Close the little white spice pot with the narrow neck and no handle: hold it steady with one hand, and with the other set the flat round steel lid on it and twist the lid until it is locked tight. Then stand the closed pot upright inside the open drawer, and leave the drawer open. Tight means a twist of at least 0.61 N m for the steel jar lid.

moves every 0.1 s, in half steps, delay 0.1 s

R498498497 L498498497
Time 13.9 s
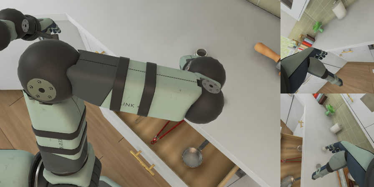C560 R521636333500600501502499600080t513490603i518589604m503590605r489590602e465572299 L424645379499600500497500400081t513510603i518411604m503411605r489410602e369580315

R501502504t500503501i500497501m500496500r500496500
R503508515t500507501i500493501m500493500r500493500e508500494
R511518534500502500500t500510501i500490501m500490500r500490500e516502501
R521528554t500506500i500495500m500495500r500495500
R527538569500504500500t500504500i500496500m500495500r500495500 L497500500
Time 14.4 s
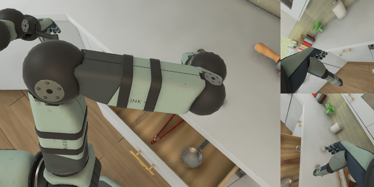C560 R524639339500600500503500600070t513498605i518580606m503581605r490581602e467572299 L424644379499600500497500400081t513510603i518411604m503411605r489410602e369580315

R530544581t500504500m500498500
R530544584500504497500t500513501i500493501m500496500r500498500
R530544581500504497500t500501500i500501500m500499500
R530544581502504499500i500501500
R533544582502504499500i500502499
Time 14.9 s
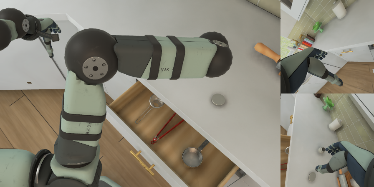C560 R533653364500600500507500600061t513504605i518577606m503577605r490578602e479582314 L424645379499600500497500400081t513510603i518411604m503411605r489410602e369580315

R532546580502504499500
R530548581502504499500
R529552577t500499500
R527558574500502500500
R525566568
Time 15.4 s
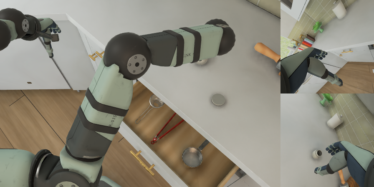C560 R542667387499600500509500600063t513501605i518577605m503578605r490578602e492598324 L424645379499600500497500400081t513510603i518411604m503411605r489410602e369580315

R524574562502502499500
R520576552
R515572543
R512560531
R508538519
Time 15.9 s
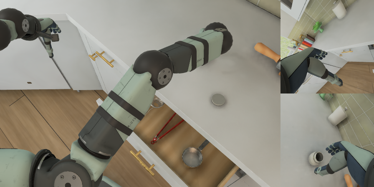C560 R547686401499600500510500599064t512501605i518577605m503578605r490578602e501616329 L424645379499600500497500400081t513510603i518411604m503411605r489410602e368580315

R501518509
R497504500
hold
hold
hold
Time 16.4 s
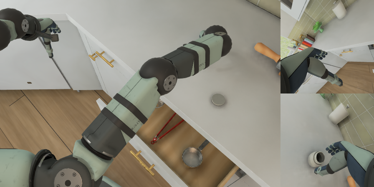C560 R548690403500600500510500599064t512501605i518577605m503578605r490578602e503624329 L424644379499600500497500400081t513510603i518411604m503411605r489410602e368580315

hold
hold
R494496495
hold
R492496496
hold
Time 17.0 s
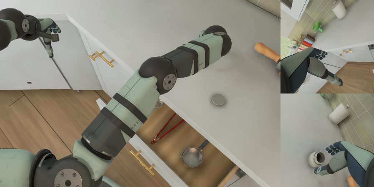C560 R548690403500600500510500599064t512501605i518577605m503578605r490578602e503623329 L424645379499600500497500400081t513510603i518411604m503411605r489410602e368580315

hold
R500508503
R500518507
R501528509
R500534510
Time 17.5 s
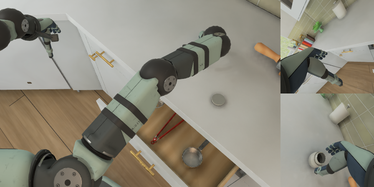C560 R548693404500600500510500599064t512501605i518577605m503578605r490578602e504628329 L424645379499600500497500400081t513510603i518411604m503411605r489410602e369580315

R498530504
R496520498
R495508496
hold
hold
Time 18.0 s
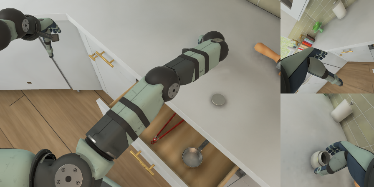C560 R548699406500600500510500599064t512501605i518577605m503578605r490578602e506634329 L424645379499600500497500400081t513510603i518411604m503411605r489410602e368580315

hold
hold
hold
R494496495
hold
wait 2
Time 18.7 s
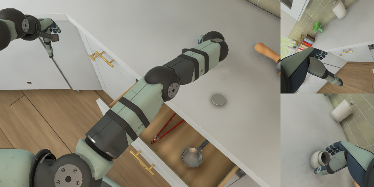C560 R548699406500600500510500599064t512501605i518577605m503578605r490578602e505633329 L424645379499600500497500400081t513510603i518411604m503411605r489410602e368580315

Rt500501500i500497500m500498500r500498500
Rt500505500i500494500m500495500r500495500
Rt500508500i500491500m500492500r500492500
Rt500511500i500490500m500490500r500490500
Rt500511500i500489500m500489500r500489500
Rt500511500i500490500m500489500r500489500
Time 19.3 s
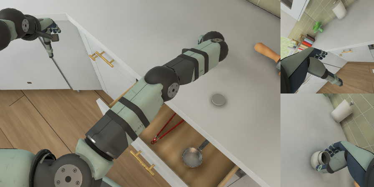C560 R548699406500600500510500599041t513512605i518565605m503566605r490567602e505633329 L424645379499600500497500400081t513510603i518411604m503411605r489410602e368580315

Rt500509500i500495500m500495500r500495500
Rt500504499m500499499r500496500
Rt501516496i500492498m500496498
Rt502527492i499485496m500492497r500498500
R495496496t503529491i499483495m500491497 L498500497t500499501i500502501m500502500r500502500
R491486494t503530491i499481495m501488497r500499500 L504506495501500492500t500496501i500505501m500505500r500505500
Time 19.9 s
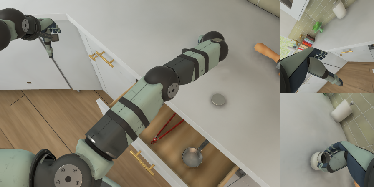C560 R548699406500600500510500599035t513515604i518562605m503564605r490559602e505633329 L424645379499600500497500400081t513510603i518411604m503411605r489410602e368580315

R484470491t502529491r500497500 L511516495502498482500m500505500r500505500
R473446490 L521532492501496467500t500496501i500503500m500501500r500505500
R461428483t502530490 L535546490501496453500t500491502i500503501m500501501
R442430472499502498500i500483495r500494498e433410515 L544558489503496442500t500498500i500501500m500502500r500501500
R423444463t502529491i500484496m500489497 L550566487503494434500t500497501i500502501m500502500
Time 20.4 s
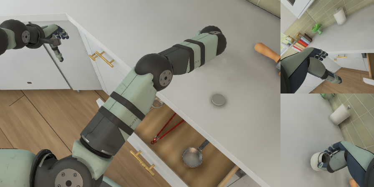C560 R542687403500600501510499599033t513516604i518560605m504564605r489558603e494614332 L432653378528596502500502400074t513503605i518417606m503415606r490417602e359584325

R413466459500504500500 L554570487503494432500t500492501i500505501m500503500
R409486454500506500500t501527492i499485496r501496499 L558570486505494431500t500484501i500509501m500504500
R409496454t501526492i498486496m501490497r501497499 L558572486503494432500
R409498454498504501500t500525493m501490498 L558574486503494432500t500509498i500495498m500499499
R414498458498504501500t500524494i499487497m500491498 L552566488504494436500
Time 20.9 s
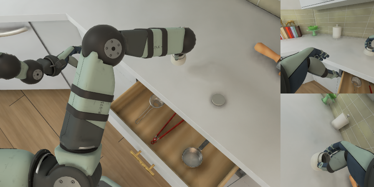C560 R518681391501600501514499599034t514515604i518560605m503563605r489557602e469596333 L450672375580560508507503400054t513489606i518426607m503420605r490417602e359607343

R422498462498504501500m500491498 L545560491504494443500i500493499m500498500
R420498463498504501500t500523494r501498500 L544560489505494448500e587578505
R415498459500504500500i499488497 L546556490505496448500e608582488
R411498457500504500500 L542546490504498453500e594592481
R414498460498504501500e437476469 L528530490503498466500e558578486
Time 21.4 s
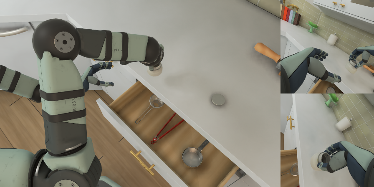C560 R498682382500600501518499598034t513515604i518560605m503563605r490557602e452591329 L463686373598517513513501401074t513503604i518417605m503417605r490417602e375626346

R428498467t499524494i500487497r500496499e464470462 L513516494502498482500e529552492
R451496476500502500500e485474469
R472498485e496484481 L500500497500500497500
R488498494e501494492
hold
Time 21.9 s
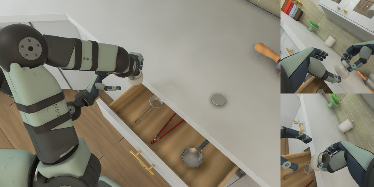C560 R482681374500600500521500598034t512515605i518560605m503563605r489557602e442584320 L467690372599500514514500401074t513504604i518417605m503418605r490417602e384638344

hold
hold
hold
hold
R499498498 L495496496
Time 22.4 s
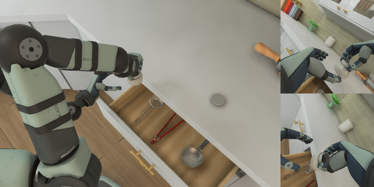C560 R482681374500600500520500598034t512515605i518560605m503563605r489557602e442584320 L467690372599500514514500401074t513504604i518417605m503418605r490417602e384638344

L495496496
R499498498
L498498497
hold
Lt500499500m500501500r500501500
R498498497500500497500 L505498497t500498500r500502500
R496498498503500493500e493500497 L515498497t500493501i500503501m500502500e493520505
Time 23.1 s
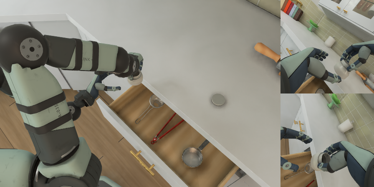C560 R482682374500600500520500598034t512515605i518560605m503563605r489557602e442584320 L467690372599500514514500401073t513503604i518417605m503418605r490417602e384637344

R495498496503500490500e494496495 L533500499t500499500i500502500e492540506
R495496496503500490500 L554502501e493558500
R496498498503500493500e494500499 L564502501e503568493
Rt501524494i498489497 L566502500e511564485
L553502499t500501500e515556482
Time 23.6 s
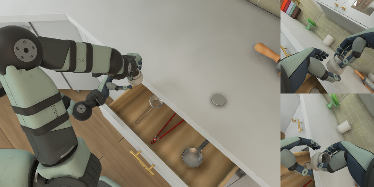C560 R482682374507600503520496598034t512515605i518560605m503563605r489557602e440583319 L481690372599500514514500401069t513501604i518420606m503419605r490418602e384652343

L536500499e507552485
L519500499e495552489
Le484552491
Le481554491
Le481554487
